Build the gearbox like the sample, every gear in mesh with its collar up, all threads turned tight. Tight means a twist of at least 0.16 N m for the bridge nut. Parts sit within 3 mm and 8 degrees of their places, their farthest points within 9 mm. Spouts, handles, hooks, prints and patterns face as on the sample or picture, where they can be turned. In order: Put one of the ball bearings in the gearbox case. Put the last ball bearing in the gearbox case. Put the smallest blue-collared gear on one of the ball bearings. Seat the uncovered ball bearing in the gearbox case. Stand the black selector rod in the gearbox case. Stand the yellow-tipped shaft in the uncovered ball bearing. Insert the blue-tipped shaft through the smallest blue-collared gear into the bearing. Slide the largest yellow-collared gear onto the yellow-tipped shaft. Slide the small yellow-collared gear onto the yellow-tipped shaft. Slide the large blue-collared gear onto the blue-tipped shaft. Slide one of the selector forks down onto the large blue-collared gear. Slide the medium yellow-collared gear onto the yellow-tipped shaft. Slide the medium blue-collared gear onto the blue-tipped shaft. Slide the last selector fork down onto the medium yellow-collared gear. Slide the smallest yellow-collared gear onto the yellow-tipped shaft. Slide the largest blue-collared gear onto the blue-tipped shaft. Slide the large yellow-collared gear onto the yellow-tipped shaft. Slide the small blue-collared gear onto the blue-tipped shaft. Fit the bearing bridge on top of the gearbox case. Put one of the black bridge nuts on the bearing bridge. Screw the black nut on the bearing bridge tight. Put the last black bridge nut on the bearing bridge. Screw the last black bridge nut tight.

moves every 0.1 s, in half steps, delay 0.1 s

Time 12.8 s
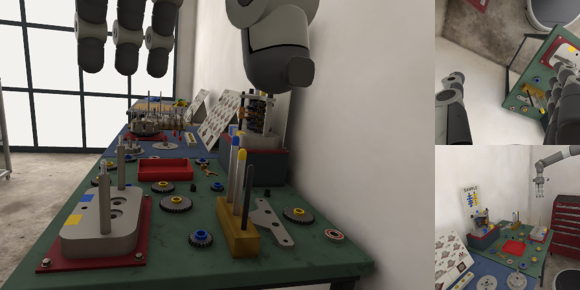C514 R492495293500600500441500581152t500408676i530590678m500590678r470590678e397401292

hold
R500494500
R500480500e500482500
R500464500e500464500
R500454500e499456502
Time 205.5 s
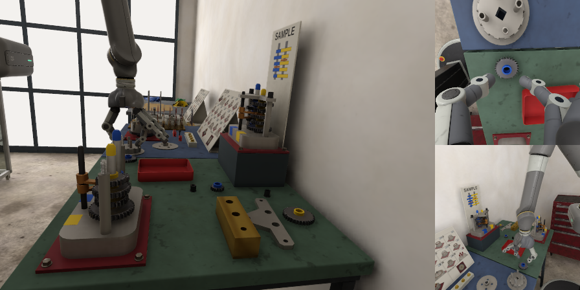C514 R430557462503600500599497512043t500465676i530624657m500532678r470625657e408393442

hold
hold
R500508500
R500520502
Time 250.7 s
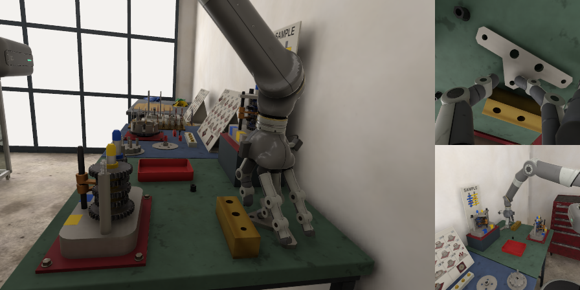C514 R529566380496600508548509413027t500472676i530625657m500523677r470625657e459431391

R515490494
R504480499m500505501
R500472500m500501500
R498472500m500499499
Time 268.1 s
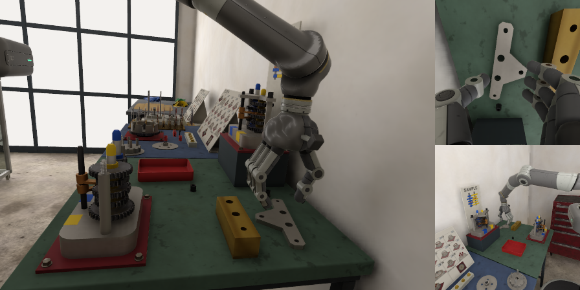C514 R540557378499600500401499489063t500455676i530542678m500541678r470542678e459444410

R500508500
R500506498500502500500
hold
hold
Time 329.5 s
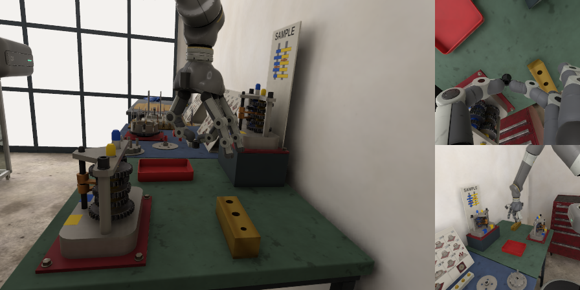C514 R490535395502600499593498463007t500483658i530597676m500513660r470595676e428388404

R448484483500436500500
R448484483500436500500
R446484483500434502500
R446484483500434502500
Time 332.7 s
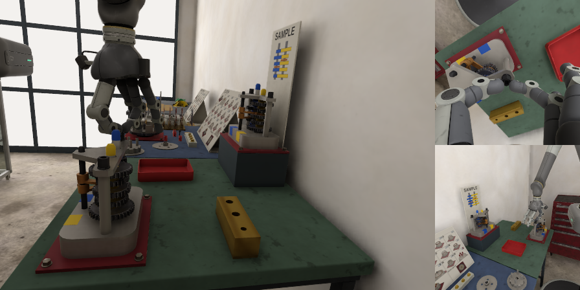C514 R452531384501600501533498594007t500482658i530599674m500513660r470598674e408374381

R500504500500546500500i500497501m500489494r500498501
R500504500500588500500r500498501
R498504498500606500500m500488494
R498504500500610500500
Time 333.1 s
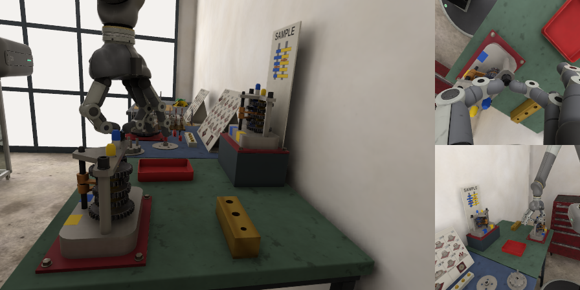C514 R452531383502600501571498570007t500482658i530595676m500513660r470596676e408374384

R498504500500610500500
R496504499502610500500
R496504499500608500500
R496504499500608500500t500506497m500491496
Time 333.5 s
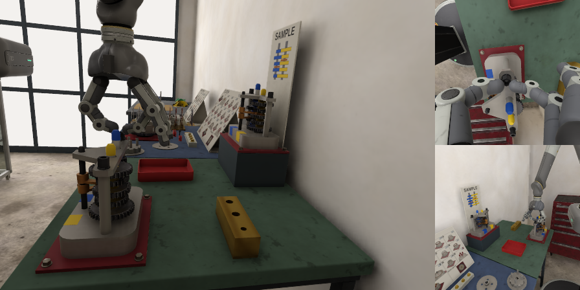C514 R452531383502600500600498494007t500482658i530595676m500513660r470595676e408374390

R498504500500610500500t500502499m500497499
R498504500500594500500t500499500m500501500
R498502500500514500500t500498500m500502500
R498502502500428500500t500496500m500504500
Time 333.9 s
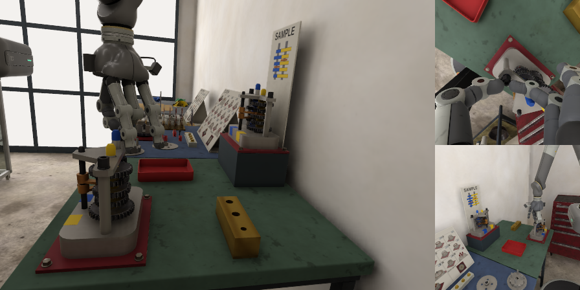C514 R452531383502600499573498432008t500482658i530595676m500513660r470595676e408374398

R498500500500390500500t500496500m500504500
R500498502500384500500t500498500m500504500
R502498502500384500500t500499500
R502500502500384500500t500502500i500505498m500501500r500505497
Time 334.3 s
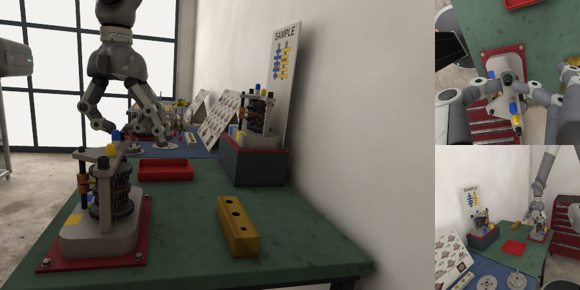C514 R452531383502600500600498507015t500479658i530595676m500517660r470595676e407373391

R500500500500386500500i500517491m500499500r500515492
R500498500500386500500t500505500i500529481m500496500r500529481
R500498502500386500500t500505500m500495500
R500498502500402500500t500505500m500495500
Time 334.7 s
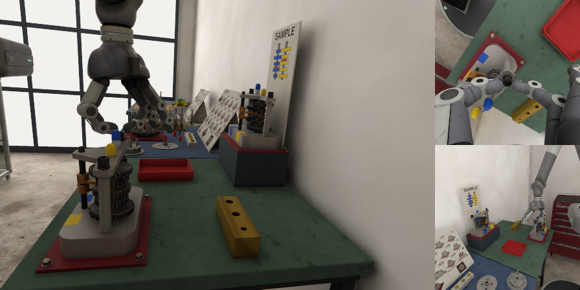C514 R452531383501600502556498583011t500481658i530615665m500516660r470615665e407373384

R500500500500484502500t500501500m500495500
R500500500500572500500t500500499m500498499
R500502500500610500500t500502498i500497503m500493496r500497503
R500502500500618500500t500505496i500493506m500490493r500494505
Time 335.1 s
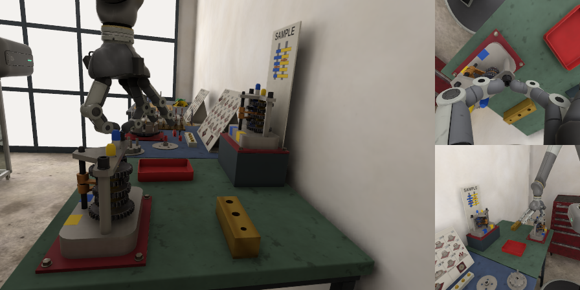C514 R452531384501600501562498578008t500483658i530624657m500514661r470624657e407373382

R500500500500618500500t500507496m500488493r500493506
R498500500500616500500i500492506r500492506e501500540
R498500500500614500500i500492506m500488493r500492506
R498500500500614500500t500505497i500495504m500491495r500495504
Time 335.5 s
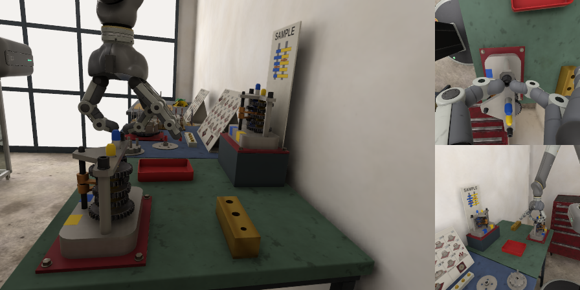C514 R452531383502600500600498499007t500483658i530616664m500514660r470617663e407373390

R498500500500614500500t500502499i500501499m500497498r500501499
R500500500500598500500t500499500i500505496m500501500r500505496
R500500500500516500500t500497500m500502500
R500500500500428500500m500502500
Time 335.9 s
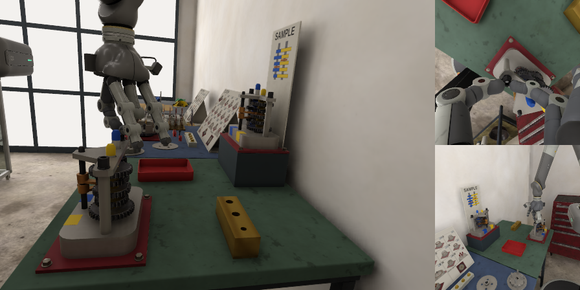C514 R452531383501600499573498432008t500483658i530616664m500514660r470616663e408374398

R498500498500390500500t500498500m500502500
R500498500500382500500i500504497m500502500r500504497
R500498502500384500500i500505496r500505496
R500500500500384500500i500505496r500505496
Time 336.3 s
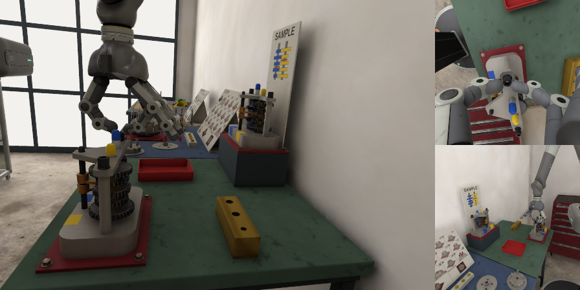C514 R452531383502600500600498508012t500481658i530619661m500516660r470620661e407373391

R500500500500384500500i500504497
R500500500500386500500t500505500i500503497m500495499r500503498
R500500500500386500500
R500500500500402500500t500505500m500495500
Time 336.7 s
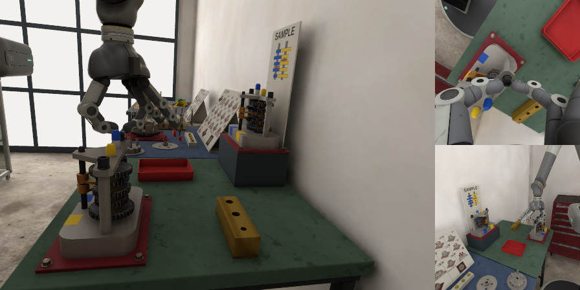C514 R452531384501600501556498583010t500482658i530624658m500515660r470625657e407373384

R500500500500486500500t500501499i500502498m500498499
R500502500500572500500t500503497i500502498m500494496r500497503
R500502500500610500500t500505496i500498501m500490493r500493506
R500500500500618500500t500506496i500494504m500488493r500491508
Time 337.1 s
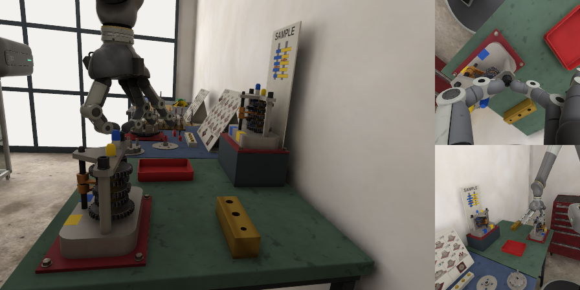C514 R452531383501600501562498578008t500483658i530619662m500514660r470624658e407373383

R500500500500616500500t500507496i500493505r500492507
R500500500500616500500i500496503r500492506
R500500500500616500500i500499501r500492506
R500500500500614500500t500505497m500491495r500496503
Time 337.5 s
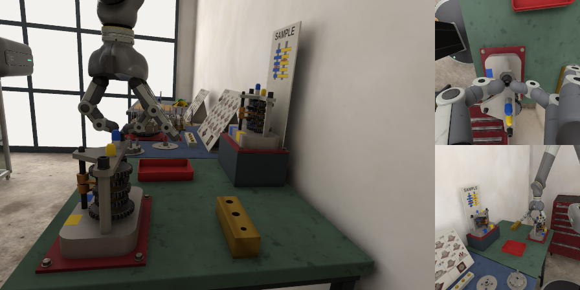C514 R452531383501600500600499499007t500483658i530607671m500514660r470613667e408373390

R500500500500614500500t500502499m500497498r500504497
R500500500500598500500t500499500m500501500r500507495
R500498500500516498500t500498500m500502500
R500500500500428498500
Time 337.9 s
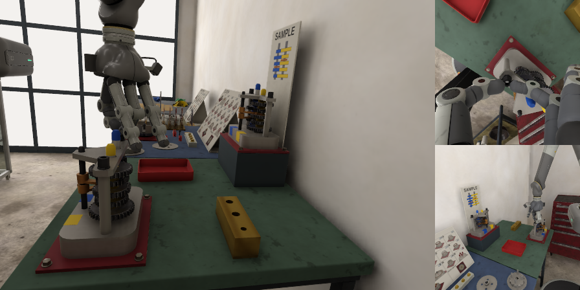C514 R452531383501600499573499432008t500483658i530609670m500514660r470613667e408374397

R498500500500390500500i500502499m500502500r500503497
R500500500500382500500i500508494r500505495
R500500500500384500500i500507495m500501500r500506495
R500500500500384500500i500513490r500506495
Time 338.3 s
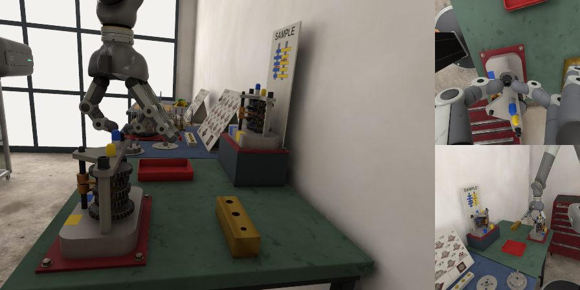C514 R452531383502600500600498508011t500481658i530611668m500516660r470614666e408373391

R500498500500384500500
R500500500500386500500t500504500i500509492m500496500r500507494
R500500500500386500500t500505500m500495500
R500500500500402500500m500495500r500507494
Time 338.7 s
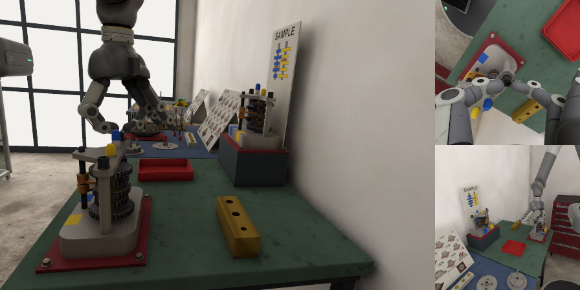C514 R452531384501600501556498583009t500482658i530621660m500515660r470620662e407373383

R500500500500484500500t500501499m500498498
R500500500500572500500t500503498i500501499m500494496r500499501e500500528
R500500500500612500500t500505496i500497502m500489493r500494505
R500500500500618500500t500506496i500493505m500488493r500490508
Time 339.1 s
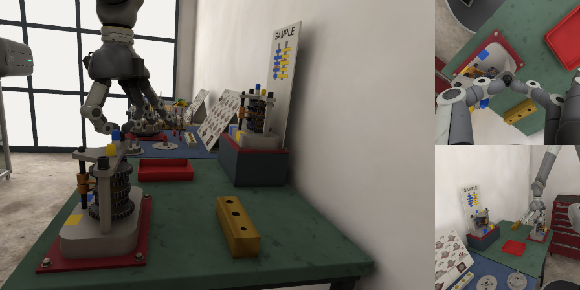C514 R452531383501600501563498578007t500483658i530620661m500514660r470624658e407373383

R500500500500616500500t500507496i500493506r500491507
R500500500500616500500i500495503m500488494r500492506
R500500500500616500500i500498501r500492505
R500500500500614500500t500506497m500491495r500495504
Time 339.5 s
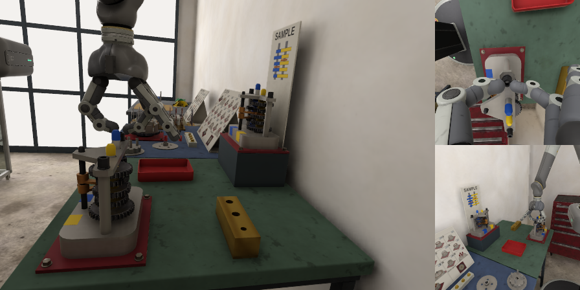C514 R452531383502600500600498498007t500484658i530610669m500514660r470613666e408373391

R500500500500614500500t500502499i500501500m500497499r500501499
R500500500500600500500t500499500i500500501m500501500r500505496
R500500500500518500500t500498500i500501500m500502500
R500500500498432500500t500497500m500503500
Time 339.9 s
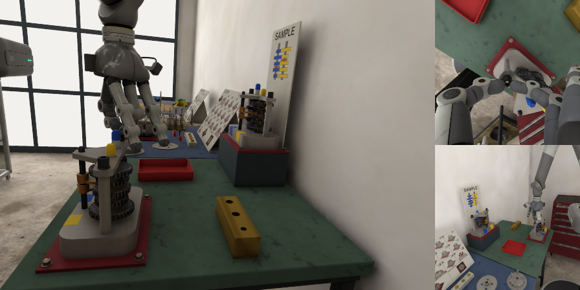C514 R452531383501600499573499431007t500483658i530610669m500514660r470612667e408374398

R498500498498396500500r500502499
R498500500500390500500i500507495r500505497
R500500500502392500500i500509493r500507495
R502500500500392500500i500511491r500507494
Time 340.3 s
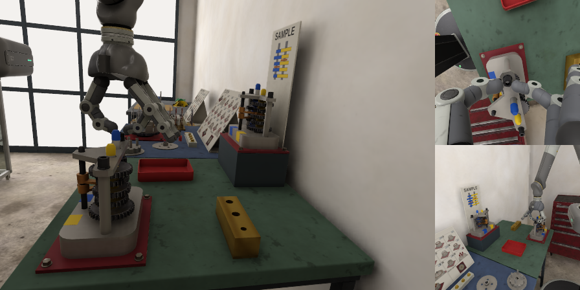C514 R452531383502600500600498502012t500481658i530613667m500517660r470618663e408374392

R500500500500392500500
R500500500500394500500t500505500i500507494m500495500r500503497
R500500500500394500500
R500500500500400500500t500505500m500495500r500504496
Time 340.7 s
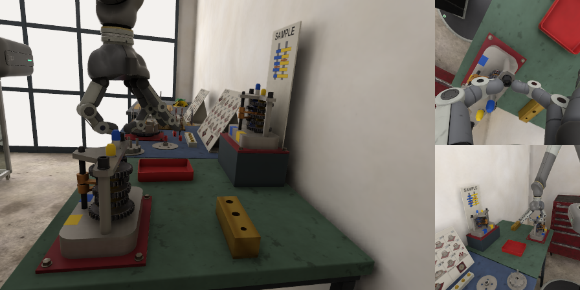C514 R452531383502600501566498575010t500482658i530623659m500515661r470620661e407373385

R500500500500438500500t500501498m500497498
Rt500503497i500498502m500493496r500502498
Rt500506495i500494505m500489493r500498502
Ri500492507m500488493r500494504
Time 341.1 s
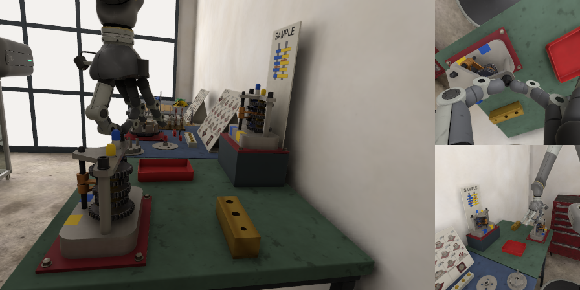C514 R452531384501600501533498595008t500483658i530624658m500514661r470619662e407374381

R500498500500508500500t500508496i500492507r500493505
R500498500500546500500i500492506r500493505
R500498500500588500500i500492506r500492505
R500498500500606500500i500493505m500488493r500492505
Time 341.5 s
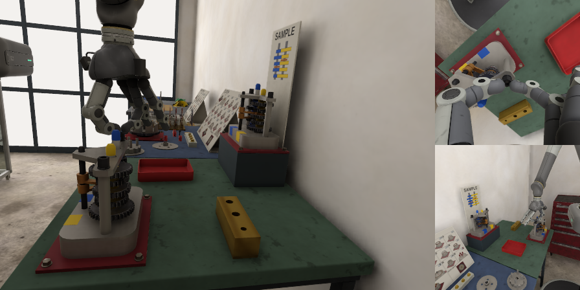C514 R452531384501600501555498583007t500483658i530614666m500514661r470612667e407374382

R500500500500608500500i500493505r500492505
R500500500500608500500i500495503r500492505
R500498500500608500500
R500498500500608500500i500500499
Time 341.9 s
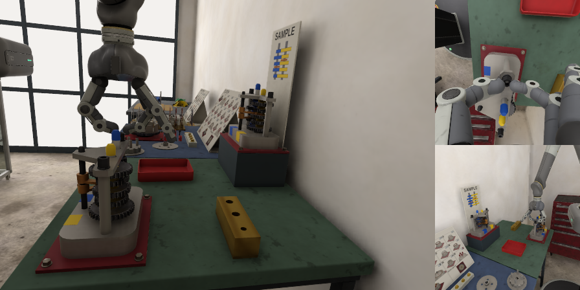C514 R452531383501600500599499515007t500483658i530606671m500514661r470602673e408374389

R500498500500608500500t500506497i500499500m500491495r500499500
R500498500500608500500t500502499i500501500m500497498r500501499
R500498500500592498500t500499500i500500501m500501500r500502499
R500500500500510498500t500497500m500502500
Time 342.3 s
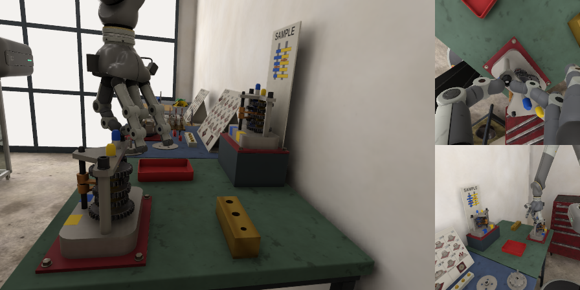C514 R452531383501600499578499437007t500483659i530607671m500514661r470600674e408374396

R498500500500426500500t500497500m500503500
R498500498498390500500
R500500500500384500500i500506496m500502500r500508495
R500500502500384500500i500510492r500513491
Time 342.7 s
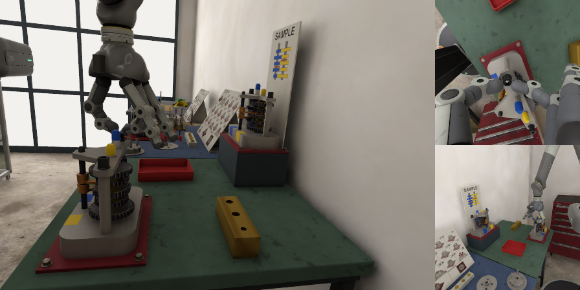C514 R452531383502600500599498485012t500481659i530606672m500516661r470602673e408374393

R500500500500384500500t500500499i500509494r500518487
R500500500500384500500i500513489r500514490
R500498500500386500500t500505499i500513489m500495499r500512491
R500500500500386500500t500505500m500494499e501502476
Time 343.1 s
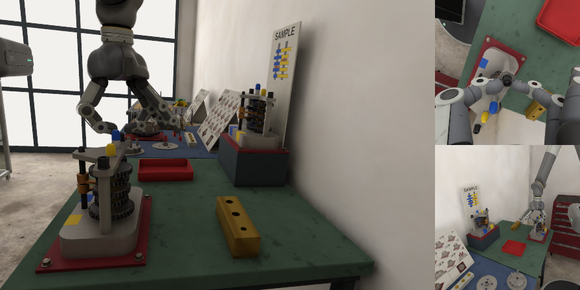C514 R452531384502600501573498568013t500481658i530617664m500517661r470620661e407373385

R500500500500402500500
R500500500500484500500t500500499m500498499
R500500500500572500500t500503497i500497503m500494496r500499501
R500500500500610500500t500505496i500493506m500490494r500495504
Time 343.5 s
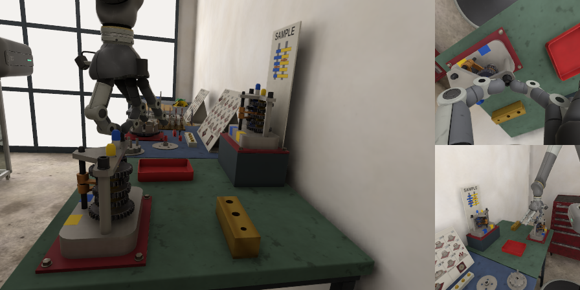C514 R452531383501600502544498590007t500483658i530624657m500514661r470623658e407373382

R500500500500618500500t500506496m500489493r500491507
R500500500500618500500t500507496i500492506m500488493r500491507
R500500500500616500500i500492506r500492506
R500500500500614500500i500492506r500492505
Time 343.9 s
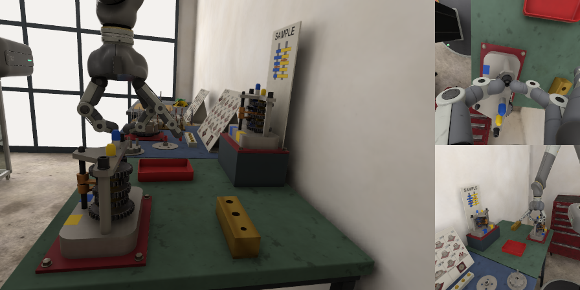C514 R452531383502600500598498521007t500483658i530616664m500514660r470615665e408373389

R500500500500614500500t500505497i500495503m500491495r500495503
R500500500500614500500t500502499i500502499m500497498r500501499
R500500500500598500500t500499500i500505496m500501500r500506496
R500500500500516500500t500498500m500502500
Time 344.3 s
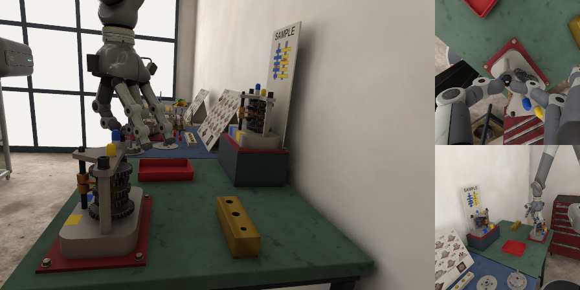C514 R452531383501600499579498438007t500483658i530613667m500514660r470610668e408374397

R500500500500428500500t500497500m500502500
R498500498500390500500t500498500m500502500
R498500500500382500500i500505496r500505496
R500498502500384500500i500507495m500501500r500508494
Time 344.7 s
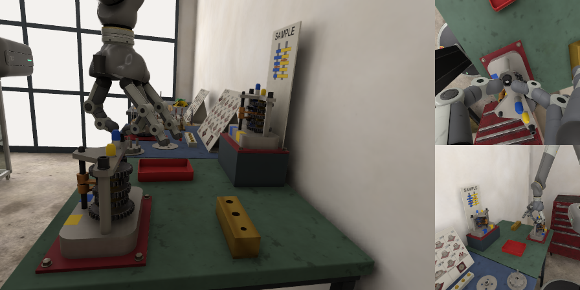C514 R452532383501600500599498485011t500481658i530615664m500516660r470614665e408374394

R500498500500384500500i500507494r500508493
R500500498500384500500i500505496r500506495
R500500500500386500500t500504500i500503497m500495500r500503497
R500500500500386500500t500505500
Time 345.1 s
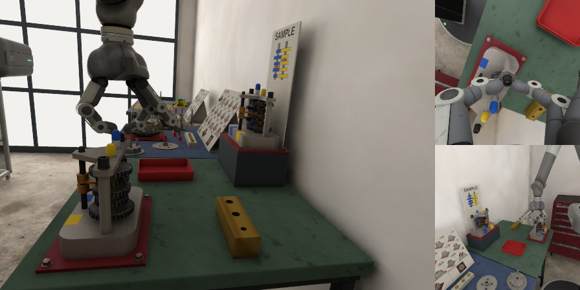C514 R452531383501600501573498568012t500481658i530623658m500517660r470621661e407373386

R500500500500402500500m500495500
R500500500502486500500t500501499m500497498r500503497
R500502500502574500500t500503497i500496504m500493495r500501499
R500502500500610500500t500505496i500493506m500489493r500497503
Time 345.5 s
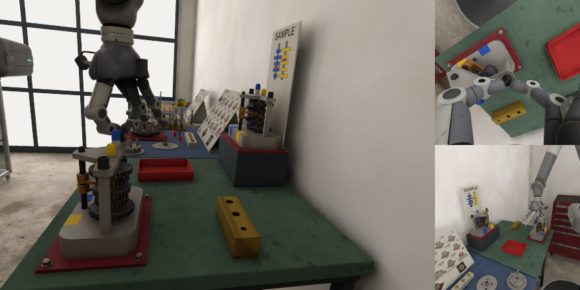C514 R452531383501600502545498590008t500483658i530624657m500514661r470621660e407374381

R500500500500616500500t500506496m500488493r500493505
R500498500500616500500t500507496i500492506m500488493r500492506
R500498500500616500500i500492506r500492506
R500500500500616500500i500492506r500492505
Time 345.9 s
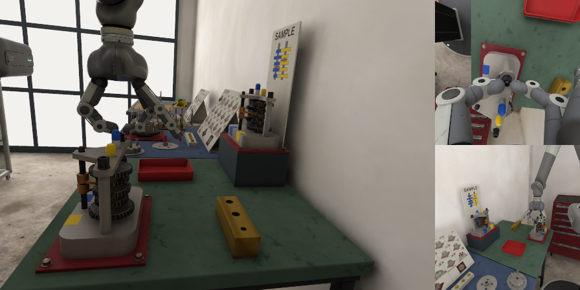C514 R452532383502600500598498521007t500483658i530616664m500514660r470614666e408373388

R500500500500614500500t500505497i500495503m500491495r500495503
R500498500500614500500t500502499i500502499m500497498r500501499
R500498500500598500500t500499500i500505496m500501500r500506496
R500500500500516500500t500498500i500505496m500502500
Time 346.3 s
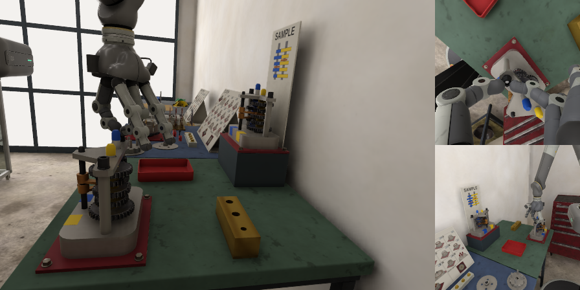C514 R452532383501600499578498438007t500483658i530613667m500514660r470609669e408374396

R500500500500428500500t500497500m500503500
R498500498500390500500t500498500i500503498r500503498
R498500500500382500500i500506496r500507495
R500500502500384500500i500507495r500508493
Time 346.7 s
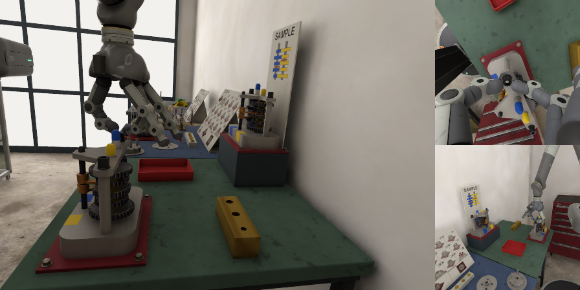C514 R452532383502600500599498485012t500481658i530617663m500516660r470614666e408374393

R500498500500386500500i500505495r500507494
R500498498500384500500i500503497r500504496
R500500500500384500500t500504500i500502498m500495499r500506495
R500502500500386500500t500505500i500504496
